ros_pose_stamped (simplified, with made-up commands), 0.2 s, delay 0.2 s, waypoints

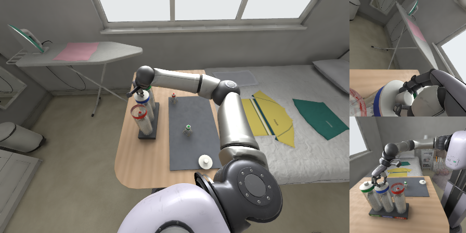R 582 -10 279, 3 3 -100, 96 27 4, 19, tips 13 23 104, 20 53 106, 5 56 105, -8 35 52. Base. Head -21 57. Camera 111 -27 734, 51 -19 -84, -36 -93 0
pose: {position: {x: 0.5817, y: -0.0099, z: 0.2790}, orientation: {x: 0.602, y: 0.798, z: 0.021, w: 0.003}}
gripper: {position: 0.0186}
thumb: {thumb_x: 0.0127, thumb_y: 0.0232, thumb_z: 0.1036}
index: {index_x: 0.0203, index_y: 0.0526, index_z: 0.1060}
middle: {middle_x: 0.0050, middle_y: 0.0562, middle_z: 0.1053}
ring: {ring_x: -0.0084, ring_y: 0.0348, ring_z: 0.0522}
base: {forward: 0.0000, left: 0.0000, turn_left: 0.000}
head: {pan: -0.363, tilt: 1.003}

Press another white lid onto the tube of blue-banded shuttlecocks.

pose: {position: {x: 0.5832, y: -0.0107, z: 0.2830}, orientation: {x: 0.602, y: 0.798, z: 0.015, w: 0.001}}
gripper: {position: 0.0039}
thumb: {thumb_x: 0.0142, thumb_y: 0.0260, thumb_z: 0.1038}
index: {index_x: 0.0193, index_y: 0.0490, index_z: 0.1054}
middle: {middle_x: 0.0050, middle_y: 0.0539, middle_z: 0.1046}
ring: {ring_x: -0.0084, ring_y: 0.0338, ring_z: 0.0530}
base: {forward: 0.0004, left: 0.0005, turn_left: 0.001}
head: {pan: -0.355, tilt: 1.000}
